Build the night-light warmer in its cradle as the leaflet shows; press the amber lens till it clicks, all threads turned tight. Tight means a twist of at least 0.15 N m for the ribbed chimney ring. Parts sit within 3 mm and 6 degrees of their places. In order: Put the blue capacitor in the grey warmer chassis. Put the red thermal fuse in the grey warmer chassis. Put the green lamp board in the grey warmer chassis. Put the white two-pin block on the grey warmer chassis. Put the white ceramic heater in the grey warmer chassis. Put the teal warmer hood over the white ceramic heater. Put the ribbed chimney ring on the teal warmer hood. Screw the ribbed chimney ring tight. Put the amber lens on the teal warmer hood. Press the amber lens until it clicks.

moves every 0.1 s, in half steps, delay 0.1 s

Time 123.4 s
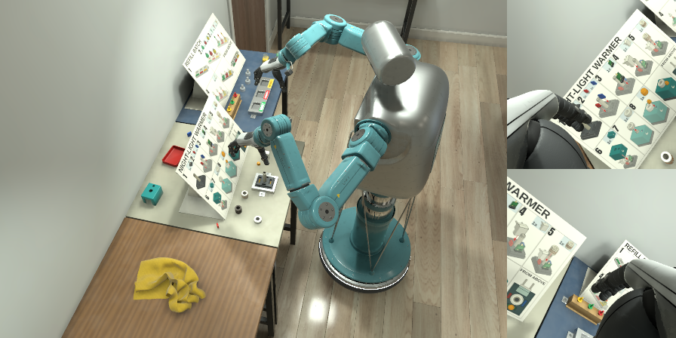C550 R500771582500600500410500544096t515488623i521606624m504606625e562743629 L480771492500600500590500456096t515512623i521394624m504394625e531765430

hold
Rm500498500
Ri498500500m500481499
Ri496500500m500456485
Ri495500500m501444462
Ri496500500m502457456
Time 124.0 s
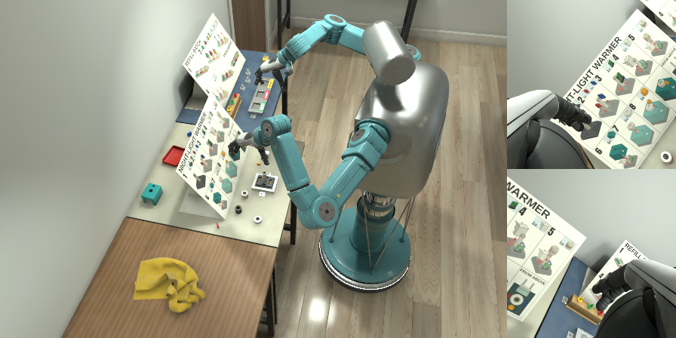C550 R500771582500600500410500544087t515488623i519605624m504575619e562743629 L480771492500600500590500456096t515512623i521394624m504394625e531765430

Rm502480467
hold
Rm501498493
Rm500500495
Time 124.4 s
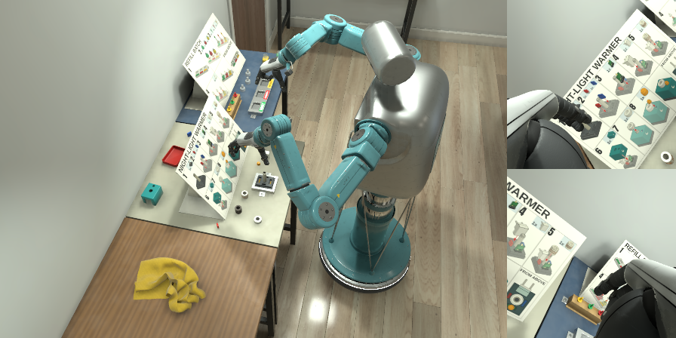C550 R500771582500600500410500544071t515488623i516605624m506544579e562743629 L480771492500600500590500456096t515512623i521394624m504394625e531765430

R510498501497496500500
R526492505494492500500e519484530
R544484512490486499500e536472546
R562476513487480496500e546468559
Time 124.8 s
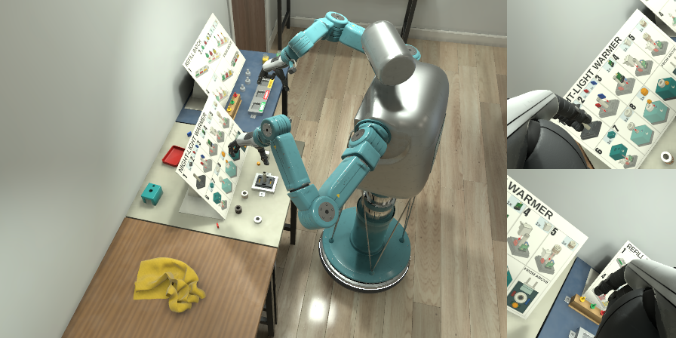C550 R503770583500600497409501541072t515488623i516605624m506544574e564742632 L480771492500600500590500456096t515512623i521394624m504394625e531765430

R572466509483474495500
R575452503482472493500
R566440495480470492500
R554428485482470490500
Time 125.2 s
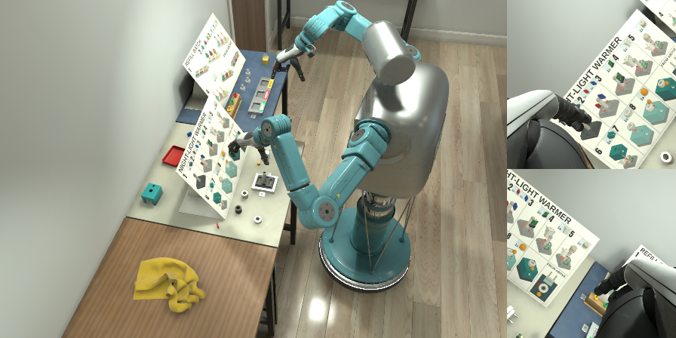C550 R518762584505599486403508523072t515488623i516605624m506544574e573738644 L480771492500600500590500456096t515512623i521394624m504394625e531765430

R532422473482470490500
R508418463481470487500
R487422456481470487500
R470428454484470487500e478460442
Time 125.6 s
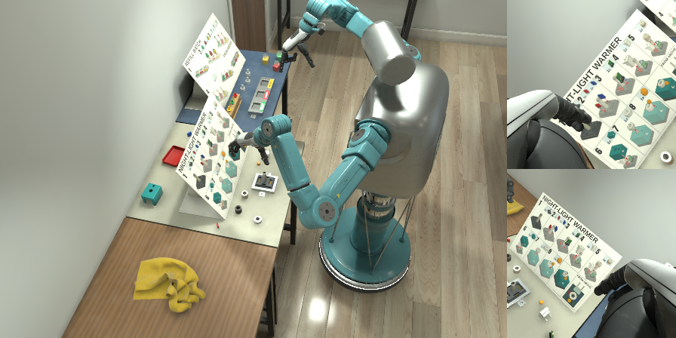C550 R524745578516596475401517500072t515488623i516605624m506544574e574734644 L481771492500600500590500456096t515512623i521394624m504394625e531765430

R463440458486474489500e480460438
R464452465489480492500e482468441
R474472478491488494500e484486456
R487490490
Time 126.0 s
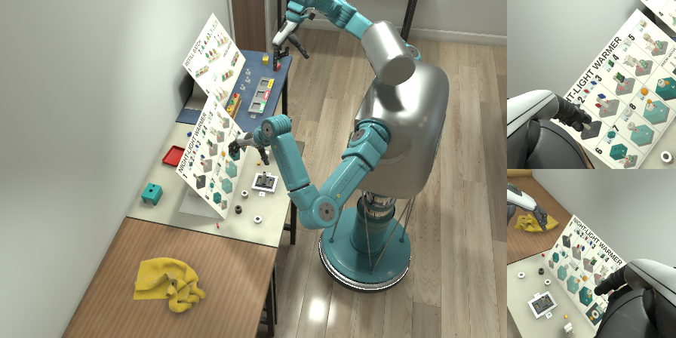C550 R517733569528591470405523481072t515488623i516605624m506544574e569727631 L481771492500600500590500456096t515512623i521394624m504394625e531765430

hold
hold
hold
B501500502
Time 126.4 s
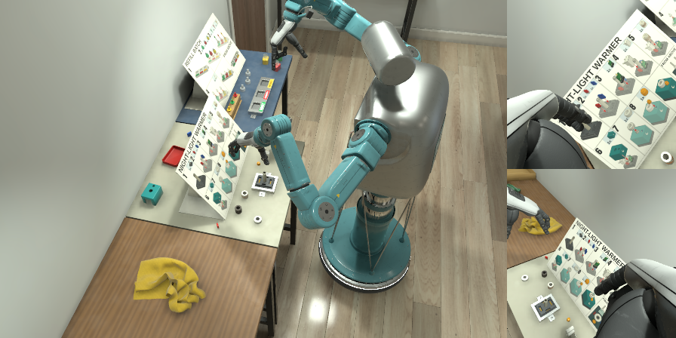C550 R516733569529591470405523480072t515488623i516605624m506544574e568726628 L481771492500600500590500456096t515512623i521394624m504394625e530765430

B504503511
B509508526
B514513542
B518516555
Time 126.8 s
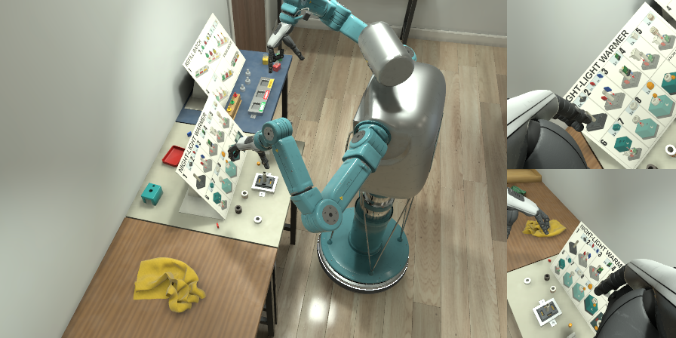C550 R513732565529591470406523476072t515488623i516605624m506544574e563726626 L481770487500600500591500459096t515512623i521394624m504394625e532765426

R497500497 B521519563
B521520566
B520519563
B518516555
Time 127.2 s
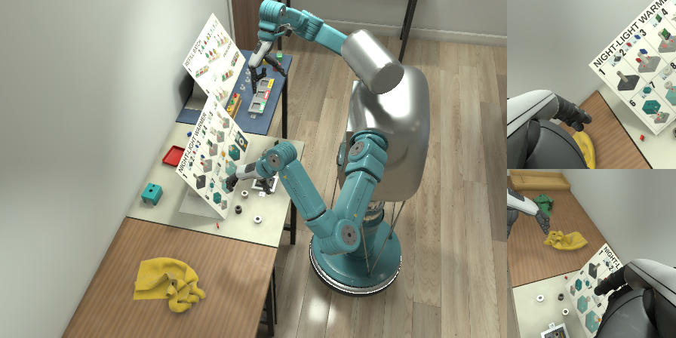C550 R498733541535591476412523459072t515488623i516605624m506544574e536726611 L480771459500600500597500477096t515512623i521394624m504394625e543765409

B514512542
B509508527
B504503512
B504501511
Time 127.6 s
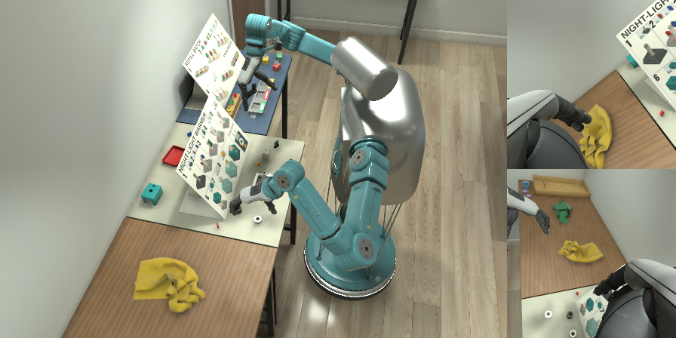C550 R490733522538591482418523448072t515488623i516605624m506544574e519726597 L484771438500600500600500490096t515512623i521394624m504394625e553765398

B510503524
R497500500500498500500 B518507542
B523510555
R497502494 B526511563
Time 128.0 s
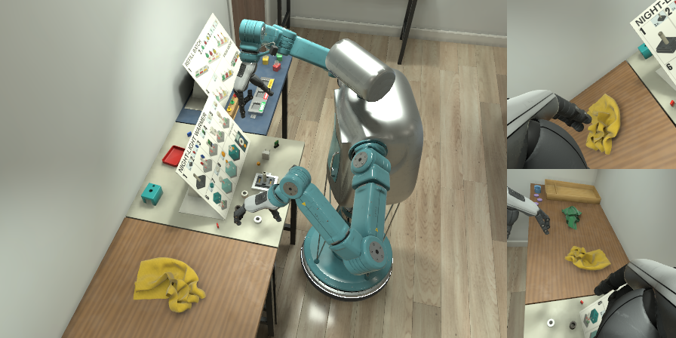C550 R487732515538591484422523442072t515488623i516605624m506544574e510726590 L487770430500600500600500497096t515512623i521394624m504394625e558765394

B527511566
B526510563
B523509555
B518507544
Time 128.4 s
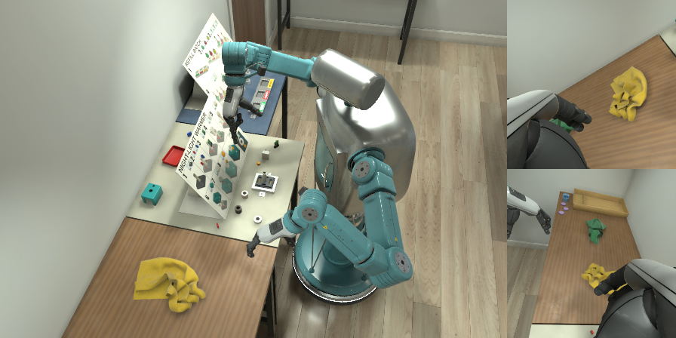C550 R480733486541591493437523426072t515488623i516605624m506544574e488726568 L497771404500600500598500519096t515512623i521394624m504394625e573765385

B512505529
hold
hold
hold
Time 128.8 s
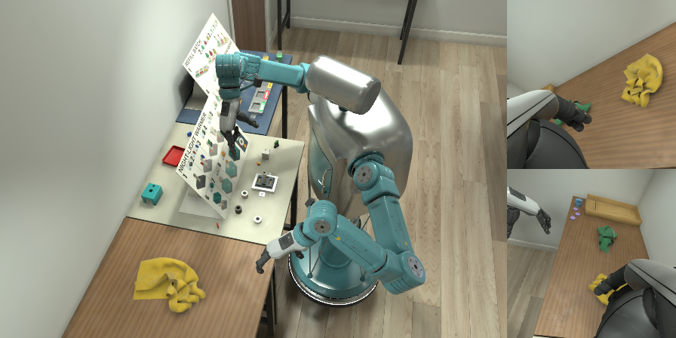C550 R478733476542591497443523422072t515488623i516605624m506544574e479726556 L502771395500600500597500526096t515512623i521394624m504394625e581765382

hold
hold
R507506513501486507500
R517512528500472514500
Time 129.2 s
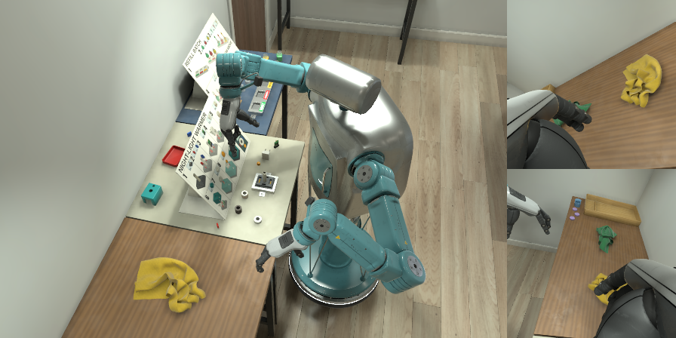C550 R479733477542591496442523422072t515488623i516605624m506544574e479726557 L502771396500600500597500526096t515512623i521394624m504394625e581765382

R524520538500466517500
R526528545502466516500e488508547
R530542558507468513500e488508558
R535552573511474508500e485518558
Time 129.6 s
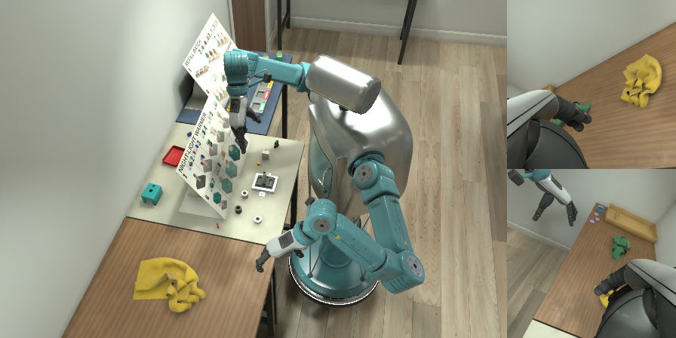C550 R483737485531595505458518411072t515488623i516605624m506544574e476729563 L502771396500600500597500526096t515512623i521394624m504394625e580765382

R535558579518490498500
R532560579524506490500
R525554569527516484500
R520546559525522480500
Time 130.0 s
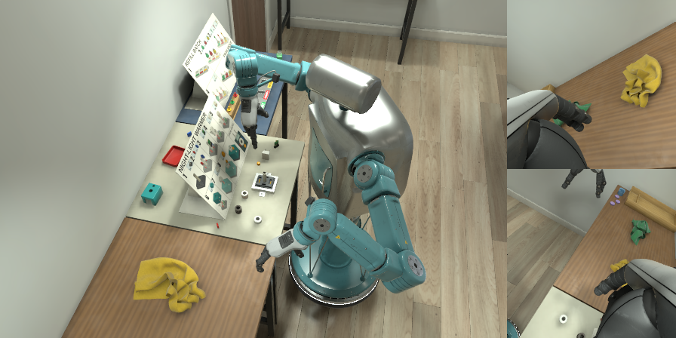C550 R490748501529594518466528410072t515488623i516605624m506544574e474733575 L502771396500600500597500526096t515512623i521394624m504394625e581765382

R515540551521526479500
R510536547518528479500
R506530542517530477500
R506528540515530476500
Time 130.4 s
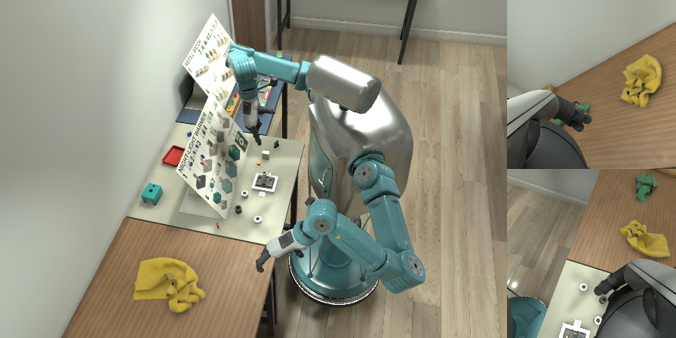C550 R494758514549584525456549425072t515488623i516605624m506544574e473738584 L502771396500600500597500526096t515512623i521394624m504394625e581765382

R505528538512528476500
R503528540511528477500
R502526538510530476500
R500526537508530474500e510524552
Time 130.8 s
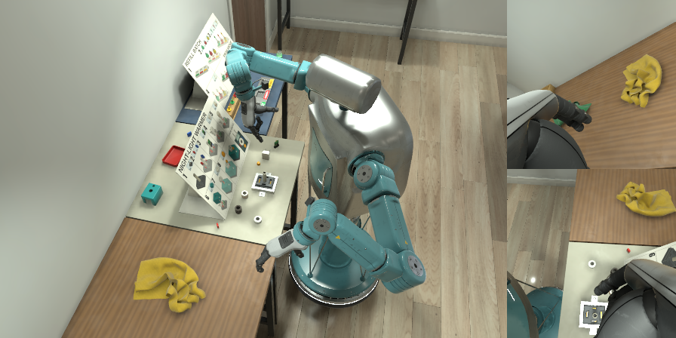C550 R496763522567571520451563440072t515488623i516605624m506544574e473743592 L502771396500600500597500526096t515512623i521394624m504394625e581765382

R500526537505530474500
R499524538504530476500
R498522537504530476500
R495522537503530475500
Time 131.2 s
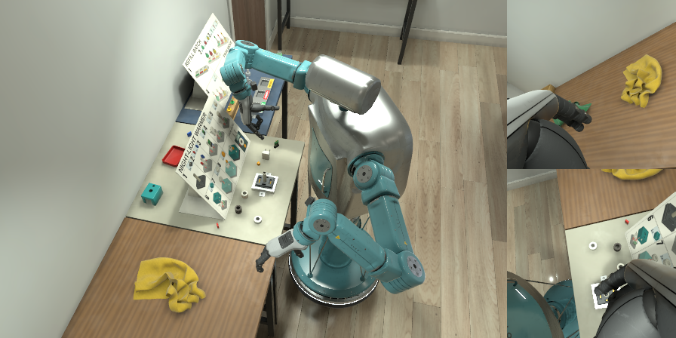C550 R497768529582557505452574453072t515488623i516605624m506544574e476749604 L502771396500600500597500526096t515512623i521394624m504394625e580765382

R492522537500530475500
R489520537498530476500
R485516536497530477500
R481512531496530476500
